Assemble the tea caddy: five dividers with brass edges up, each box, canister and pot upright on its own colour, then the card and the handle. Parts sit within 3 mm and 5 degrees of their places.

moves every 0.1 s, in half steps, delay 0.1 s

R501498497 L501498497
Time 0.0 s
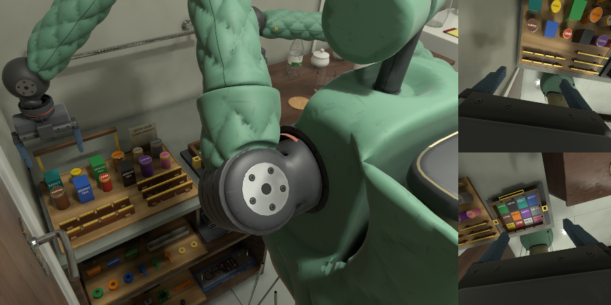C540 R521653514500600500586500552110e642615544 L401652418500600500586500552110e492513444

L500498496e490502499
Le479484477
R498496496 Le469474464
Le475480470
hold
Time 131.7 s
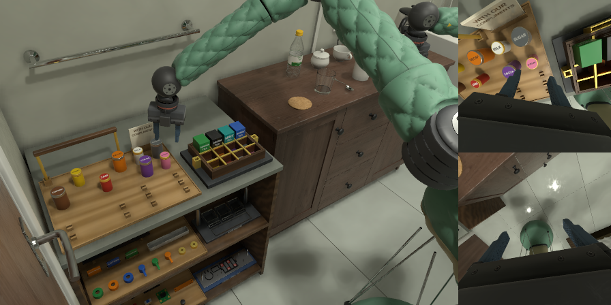C540 R659653539500600500596500528110e784615536 L453686480490599503599509506054e561563497

L419498444506462503500
L418498442506460503500
L418496444506460503500
L417496443506460503500
L417496443507460505500e432538466
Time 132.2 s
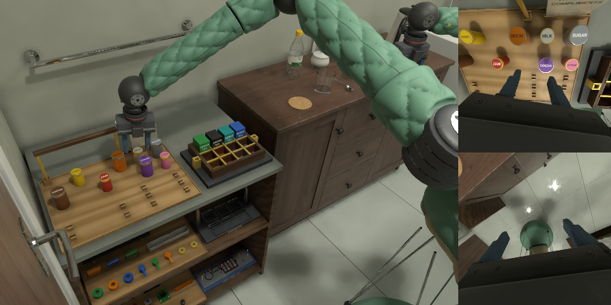C540 R659653539500600500596500528110e784615536 L431686466487599504590510542054e542571490

L419496444507462505500e435536465
L418494442508460502500e433542461
L418496442508460502500e434544458
L417494443509460504500
L420494445509462504500
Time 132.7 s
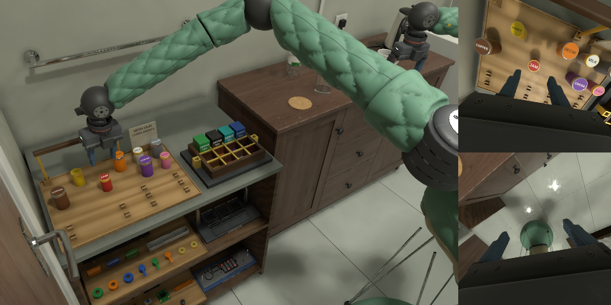C540 R659653539500600500596500528110e784616536 L408687451484599505570508571054e525578479

L419496444508462502500
L420502445508462502500
L422510444509462504500
L437528455508468502500
L454540466506476503500
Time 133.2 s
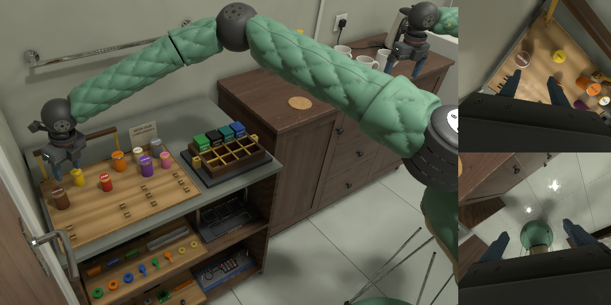C540 R659653539500600500596500528110e784616536 L389688439480598506544503590054e512586468

L476538481504488503500
L492524493501496502500
L502508499
hold
L504496498
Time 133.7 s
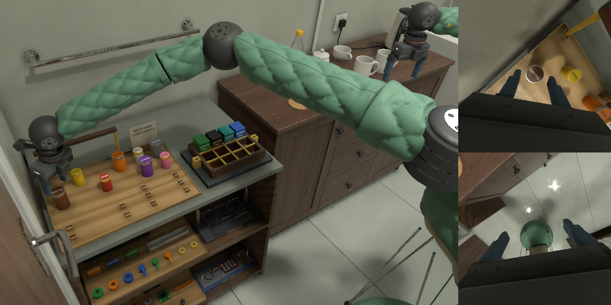C540 R659653539500600500596500528110e785616536 L382696435479598507533501594054e506594462

hold
hold
hold
L504494500
L507492501
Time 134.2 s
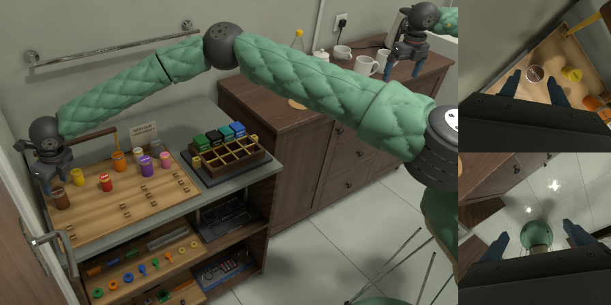C540 R659653539500600500596500528110e784616536 L382697434479598507533501594054e506594462

hold
hold
hold
L502506499
L501518502503498501500
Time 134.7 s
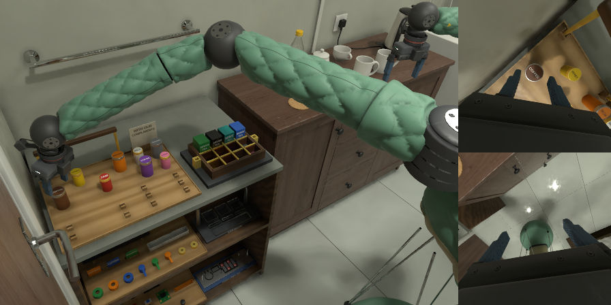C540 R659653539500600500596500528110e784616536 L382696435479598507533501594054e506594463

L503530501
L502532499
L503528501
L503518501
hold
